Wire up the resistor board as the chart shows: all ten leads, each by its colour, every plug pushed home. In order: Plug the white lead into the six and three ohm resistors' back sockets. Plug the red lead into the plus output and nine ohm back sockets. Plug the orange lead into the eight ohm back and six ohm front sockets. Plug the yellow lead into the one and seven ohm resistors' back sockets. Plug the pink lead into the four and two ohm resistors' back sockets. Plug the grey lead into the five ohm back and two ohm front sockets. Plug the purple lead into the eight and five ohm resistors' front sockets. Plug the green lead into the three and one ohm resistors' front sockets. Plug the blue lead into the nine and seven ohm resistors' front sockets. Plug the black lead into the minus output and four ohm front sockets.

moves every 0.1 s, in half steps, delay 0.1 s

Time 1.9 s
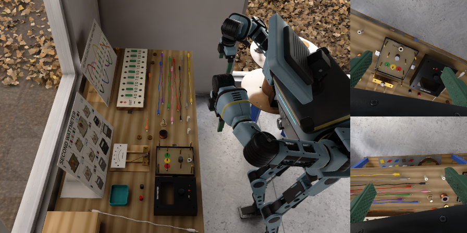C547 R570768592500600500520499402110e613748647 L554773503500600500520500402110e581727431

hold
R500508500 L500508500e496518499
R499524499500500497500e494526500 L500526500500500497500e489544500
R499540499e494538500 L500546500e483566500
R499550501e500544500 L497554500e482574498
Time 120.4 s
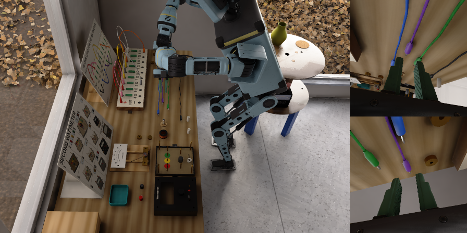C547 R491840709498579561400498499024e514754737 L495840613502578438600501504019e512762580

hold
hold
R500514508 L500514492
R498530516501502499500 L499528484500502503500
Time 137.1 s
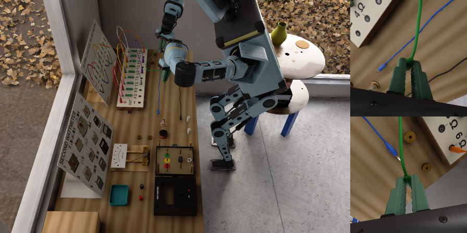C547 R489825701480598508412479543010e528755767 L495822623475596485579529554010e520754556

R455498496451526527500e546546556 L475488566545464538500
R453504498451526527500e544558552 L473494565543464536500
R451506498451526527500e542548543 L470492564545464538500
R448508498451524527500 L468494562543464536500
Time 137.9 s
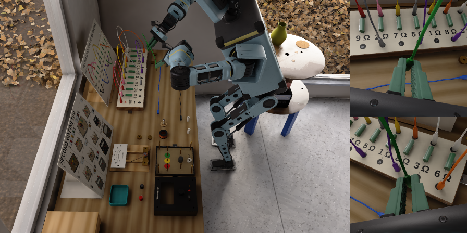C547 R467829700439569461444496583010e543773783 L483819650429569514526506596010e515769566

R479522498 L487508507
L497502500501498501500
R500500500500500500500
L501500501500500500500
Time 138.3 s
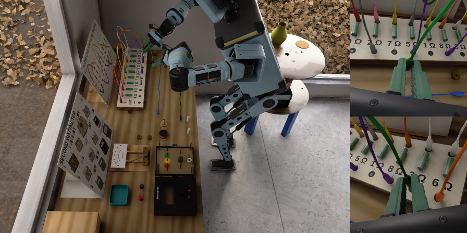C547 R462833700433563459448500585010e543779782 L480820653424563515520500598010e515773569

L500500500
hold
hold
hold
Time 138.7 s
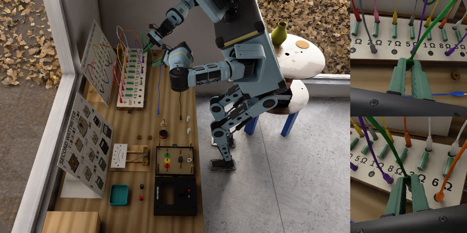C547 R462833700434563459448500585010e543779782 L480820653424563515520500598010e515773568

R499510499
R500518497
R500522497
R500520500
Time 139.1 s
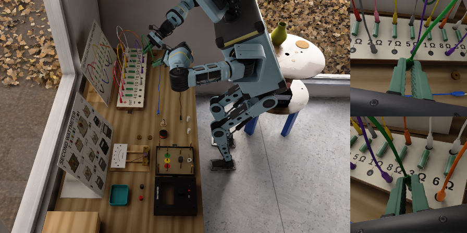C547 R462836700434563459448500585010e543780782 L480820653424563515520500598010e515773568

R500520500e499506496
R500522500e499506496
R500528500e499510496
R500530500
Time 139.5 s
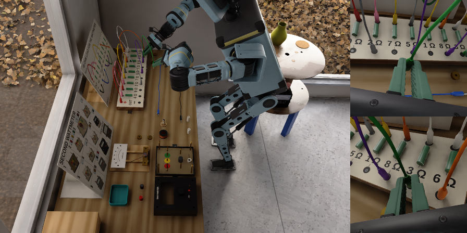C547 R462839700433562459448500585010e543782781 L480820653424563515520500598010e515772568

R500532500
R500536500
hold
hold
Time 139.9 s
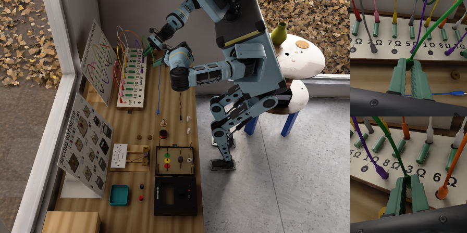C547 R461841700432560458448499585010e543784781 L480820653424563515520500598010e515772569

R500526500
R500520500
R500510500
R501502499
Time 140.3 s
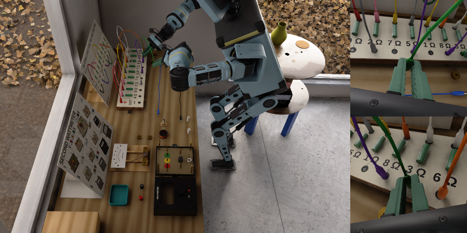C547 R461841700432560458447500585010e543784781 L480820653424563515520500598010e515773568

R501500499
hold
hold
R501500499500500500514
hold
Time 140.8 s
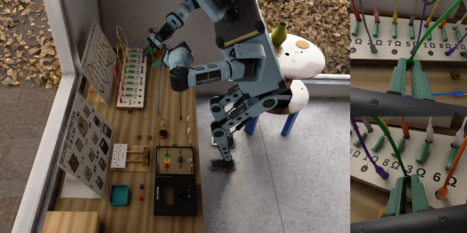C547 R461841700433562459448500585010e543783781 L480820653424563515520500598010e515772568

hold
hold
R501498501
hold
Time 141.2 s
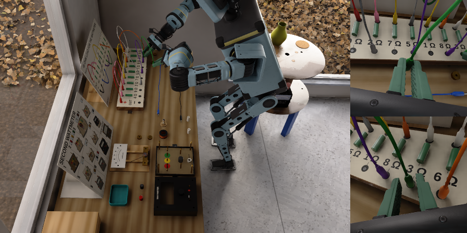C547 R462841700433562459448500585024e543784781 L480820653424563515520500598010e515772568

R510490507 L500496503
R525476517 L499488504
R542458535500506500500e539468538 L494484511
R556444549499512499500e556464546 L488486525500498500500
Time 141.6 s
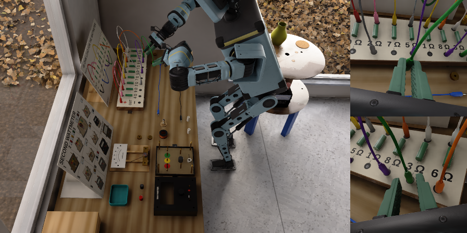C547 R465837702433562459448500585024e545782783 L480819654424563515519500598010e514772569

R557442559500522497500 L475498546e488498548
R551446565501532499500 L462518570500496500500e486510572
R537458562500534500500 L450542575e490524579
R523470553500532500500 L445558570503498500500e496534576
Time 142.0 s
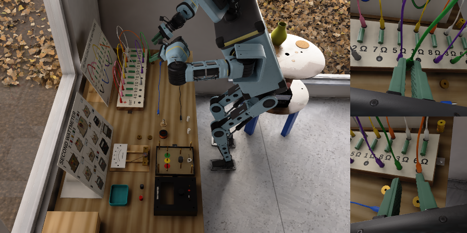C547 R477825715427563473465500594024e558776792 L473820665424563513517500599010e512772579

R512482536500526500500 L447560551503498500500
R505492517499514499500 L457552527
R501498507500506500500 L470534509
L486518503
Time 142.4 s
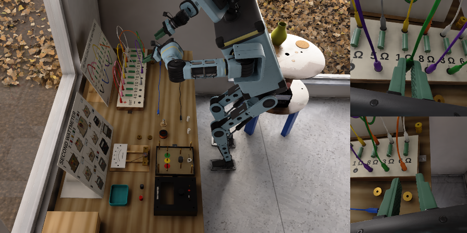C547 R479821722424563484479500598024e562774794 L463832674424563513516499599010e512779591

hold
R500500497
hold
hold
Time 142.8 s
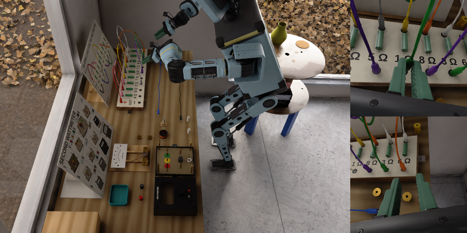C547 R479821722423562484480500598024e562774794 L462833675423563513516499599010e512780592

hold
hold
hold
L500506500
L499514499
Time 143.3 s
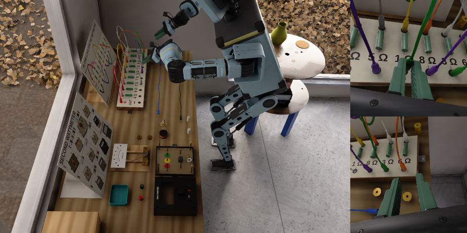C547 R479821721423562484480500598024e562774794 L462833675423563513516499599010e512780592

L499520499
L500520500
L500522500
L500522500
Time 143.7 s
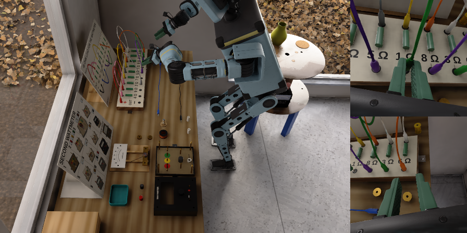C547 R479821721423562484480500598024e562774794 L462836674424563513516499599010e513782592

L500526500
L500528500
L500532500
L499534499
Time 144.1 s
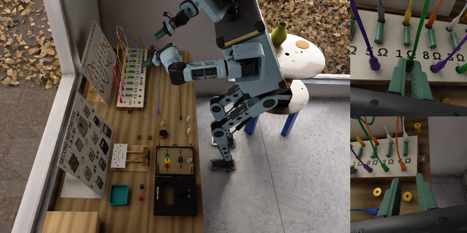C547 R479821721423562484480500598024e562774794 L462839674423562513516499599010e513785593

L500532500
L500530500
L500524500
L500518500
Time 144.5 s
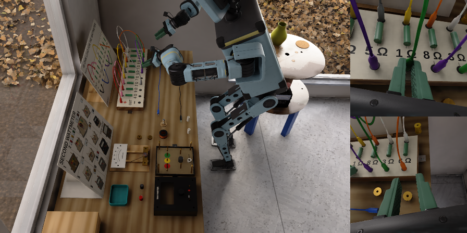C547 R480821721423562484480500598024e562774794 L462840675421560513516499599010e514786593

L500508500e497492503
L500498500
hold
L500496500
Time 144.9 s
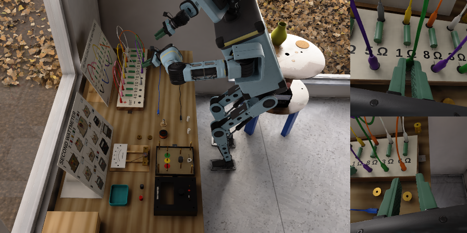C547 R479822721423562484480500598024e562774794 L462840674423562513516499599010e513784593

hold
hold
L500500500
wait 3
L500500500500500500514
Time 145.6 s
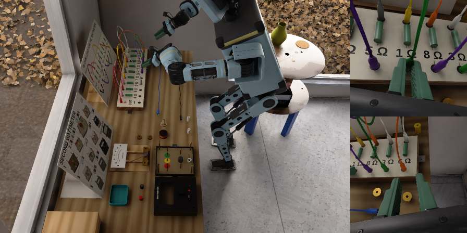C547 R479821721423562484480500598024e562774794 L462840674424563513516499599010e513784593

hold
hold
hold
R500496500 L509494492499502499500
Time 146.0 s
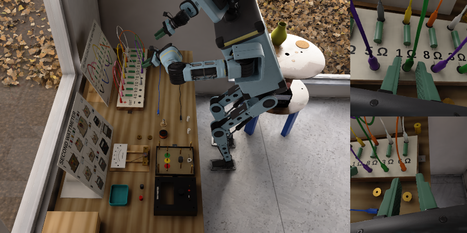C547 R479821721423562484480500598024e562774794 L462840674424563513516499599024e513784593

R501490499501500499500 L530478474492506494500
R503484494503498497500 L546468447482514484500
R503486489504496496500 L553470416469526474500
R503492483507494493500 L549476392461534465500e505424407
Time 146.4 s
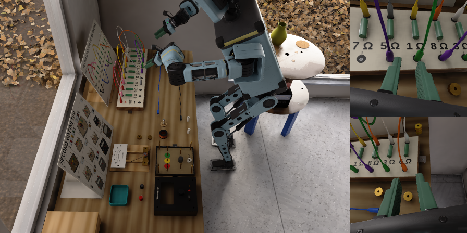C547 R480819721424564484479499598024e562774794 L469835667430570513524507597024e512780587

R503500480511492492500 L543484383457536461500e512424414
R505504479514490489500 L538490386457538461500e517436428
R506508477517486486500 L535494386456538460500
R506508472519484485500 L532494389456538460500
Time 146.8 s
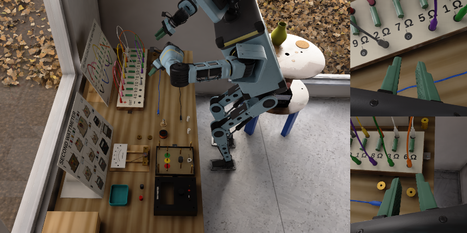C547 R481819716430570485472492596024e557773792 L477832642453588503553525581024e514765568

R506512469523482481500 L529494392456538460500
R508514468529478478500 L525496393455538462500
R511518462533474474500 L523498394454538461500e512470480
R511520459536472471500 L522500399457536461500
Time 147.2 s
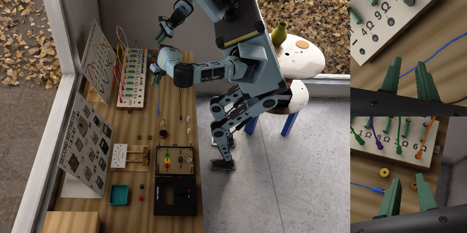C547 R482822710444582490456480588024e547771786 L483831619476596483579529553024e518757558

R512522458540468467500 L519500410458534462500
R512522458543466464500e422474419 L517502420461532465500
R512522458546464464500e425474411 L513502435467528471500
R512522461546464464500e431482402 L511504448471524475500
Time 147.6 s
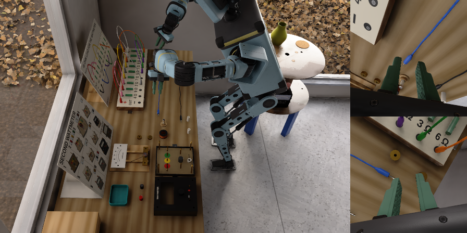C547 R485826701467594506430472566024e531767772 L486831600494591458595518524024e519754557

R512524463543464464500e440490397 L509506461475520480500
R511524465543464464500 L509508469479518484500
R509522466545464466500 L506512477483514486500
R509526466546464464500 L506518486486512488500
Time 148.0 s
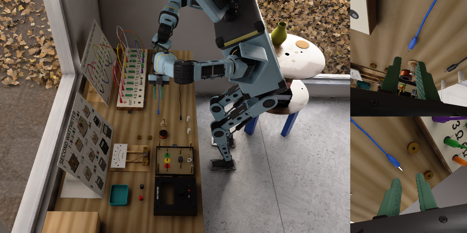C547 R487831693488594532409477535024e518764751 L488833592498582443600507507024e519754559

R508530470546464464500e473498382 L504524493489510491500
R506536477540466467500e481486382 L503530497492508494500
R503538489530476477500e492492411 L501538496496504496500
R503536497520484486500 L501534496
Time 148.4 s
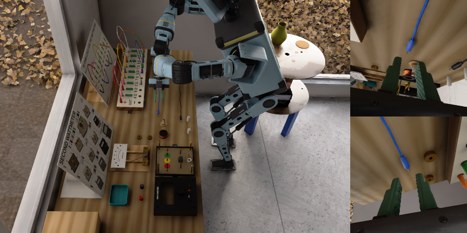C547 R488838687500581558400496506024e511763726 L489838591500578437600501500024e517757562

R501520501 L501520499
R500506500501498499500
R500500500
hold
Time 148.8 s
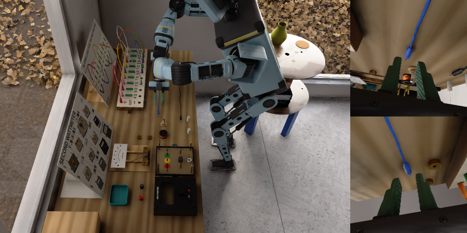C547 R489841687500578563400500501024e511765719 L489842590500578437600500500024e516760563

R500506503 L499506496
R500520508 L499518487499500499500
R500532517 L499528482
R501536521 L499532479500502500500
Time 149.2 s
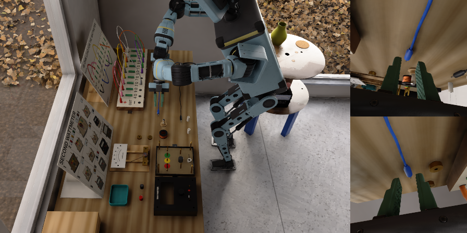C547 R489844688500578563400500501024e511766719 L489844589500578437600500500024e516761563

R500532520 L499530479
R500522511 L502520487
R500510503 L500510497
hold
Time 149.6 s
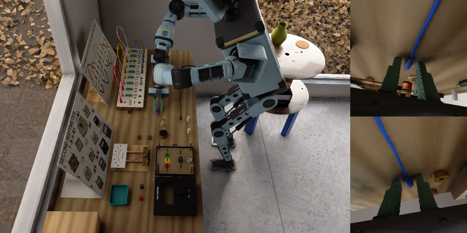C547 R489850692500578563400500501024e511769721 L489850585500578437600500499024e517764561

R500502500
hold
L500500500
R500502500499500499476 L500500500500500500476
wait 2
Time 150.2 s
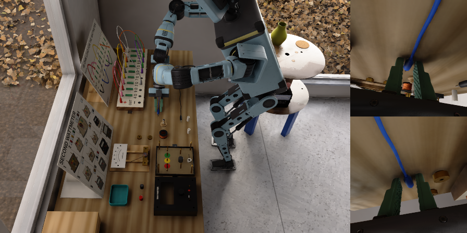C547 R489850692501578563400501501016e511769721 L489850585499578437600500499011e517764561

hold
R499490501 L500488500
R499458501 L500458500
R500424497496502504500 L497426506504498501500
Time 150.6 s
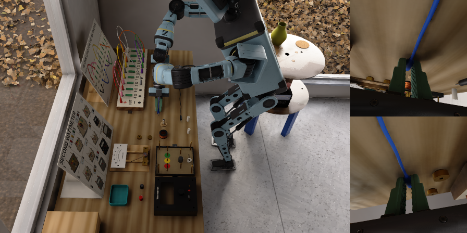C547 R489848692501578563400501501010e511769721 L489848585500578437600500499010e517764561

R502402490487510512500 L494404514514490509500e519438471
R502404484476522521500 L491408525527484516500
R500430477465530528500 L487438535538478522500
R498458472458534532500 L482466542546474525500
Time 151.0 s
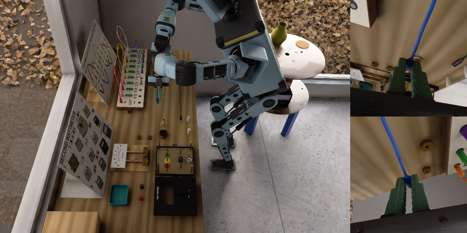C547 R489829689497585552401489512010e512757729 L488829589497586449599508508010e521752555

R496474470455536534500 L479480545549472528500
R495478472455536534500 L479486545548472526500
R495482472455534534500 L476492545548474526500
R492486472455534534500e517498550 L474494545549474528500e529514461
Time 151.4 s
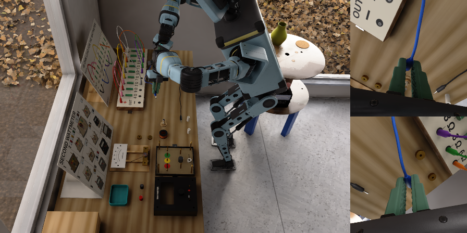C547 R488823683483595525414474543010e515754741 L483825599487597480592519533010e526752545

R492488472455536534500 L475496543548474529500
R492488474455536534500 L475498543546474528500
R492488474455536534500 L472500543549474528500
R491492476455536534500 L469502543549474528500
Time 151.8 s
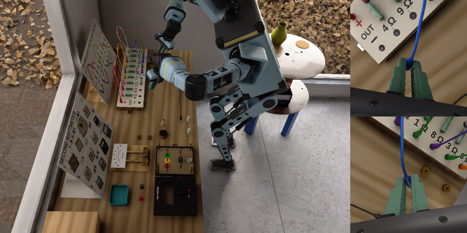C547 R486821677461592501437473572010e518755751 L478824609468594510579521558010e532756537

R488492476455536534500 L467504540546472528500
R486496477455536534500 L464510540546472528500
R482498478455536534500 L458518540549472528500
R479502481461532532500 L454526533545476526500
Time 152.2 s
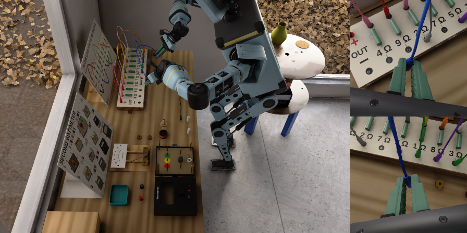C547 R483819672437576487465487593010e520762755 L471826618446578532562510578010e535766533

R480508485473522523500e497540491 L456536520531484520500
R482510493483514514500e499526493 L464538512517490512500
R489506497e499508496 L480520505507494504500
hold
